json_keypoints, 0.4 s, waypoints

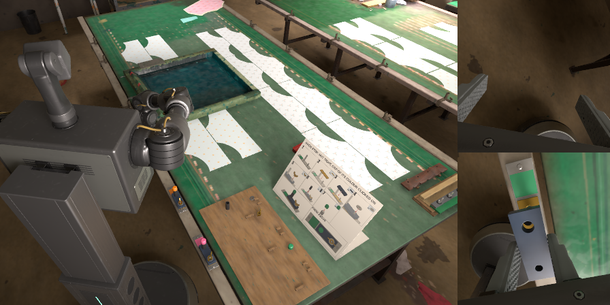R 529 4 863, 0 1 -100, 60 -80 -1, 34. L 429 427 894, 50 -18 -85, 0 -98 20, 110. Base. Camera -552 -537 1960, 71 11 -70, 15 -99 -1
{"right": {"points": [528.9, 3.3, 982.8, 512.5, 25.3, 862.9, 544.8, -17.5, 862.6]}, "left": {"points": [368.8, 447.9, 996.0, 429.1, 363.2, 907.6, 428.7, 490.4, 881.0]}, "base": [0.0, 0.0, 0.000]}

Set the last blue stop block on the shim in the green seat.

{"right": {"points": [529.8, 3.8, 976.3, 516.4, 21.9, 856.4, 542.6, -13.0, 856.1]}, "left": {"points": [368.4, 447.9, 996.1, 428.8, 363.2, 907.8, 428.3, 490.5, 881.1]}}
